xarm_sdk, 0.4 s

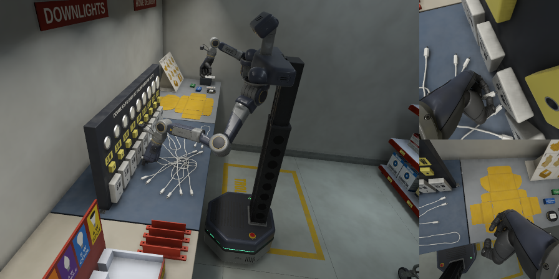R 356 -386 302, -27 51 -82, 69 -49 -53, 10, tips 17 29 106, 18 65 108, 6 43 75, -10 41 66, -21 39 59. L 606 286 36, 44 -49 -75, -4 -85 53, 1, tips 18 -35 106, 18 -57 108, 6 -45 63, -10 -43 56, -22 -42 51. Base. Camera 227 1400 850, 3 -86 -50, -99 -8 8
right.set_servo_cartesian([355.9, -386.4, 302.3, -147.0, -12.6, 46.7])
right.set_gripper_position(85)
right.move_thumb(17.3, 29.4, 106.1)
right.move_index(17.7, 64.9, 107.6)
right.move_middle(6.1, 43.1, 74.6)
right.move_ring(-9.6, 40.6, 65.9)
right.move_little(-21.1, 39.0, 59.4)
left.set_servo_cartesian([605.8, 286.0, 35.7, 145.1, -23.2, 12.8])
left.set_gripper_position(5)
left.move_thumb(17.9, -35.5, 105.6)
left.move_index(18.5, -57.2, 107.8)
left.move_middle(6.2, -45.0, 63.0)
left.move_ring(-10.2, -43.0, 56.0)
left.move_little(-21.9, -41.7, 50.8)
base.move(0.0, 0.0, 0.0)

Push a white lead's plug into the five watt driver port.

right.set_servo_cartesian([356.3, -386.4, 302.2, -147.0, -12.6, 46.7])
right.set_gripper_position(84)
right.move_thumb(17.5, 29.9, 105.6)
right.move_index(17.1, 64.7, 107.9)
right.move_middle(6.0, 43.2, 74.2)
right.move_ring(-10.2, 40.5, 65.5)
right.move_little(-20.8, 39.0, 59.4)
left.set_servo_cartesian([610.6, 286.5, 36.4, 145.1, -23.1, 12.3])
left.set_gripper_position(0)
left.move_thumb(21.1, -55.6, 92.5)
left.move_index(22.9, -37.2, 92.7)
left.move_middle(6.3, -44.3, 62.7)
left.move_ring(-10.6, -42.5, 55.6)
left.move_little(-21.4, -41.4, 51.1)
